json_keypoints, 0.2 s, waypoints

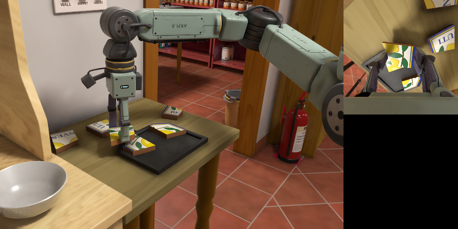R 694 153 60, 0 1 -100, 89 -45 0, 64. Base. Camera 152 593 409, 60 -69 -41, -74 -67 4
{"arm": {"points": [693.4, 152.5, 180.2, 656.1, 172.4, 60.3, 731.3, 134.0, 60.2]}, "base": [0.0, 0.0, 0.000]}

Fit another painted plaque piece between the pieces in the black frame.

{"arm": {"points": [685.1, 106.4, 176.2, 648.3, 111.7, 56.1, 722.6, 100.6, 56.4]}, "base": [-0.1, 0.0, 0.000]}
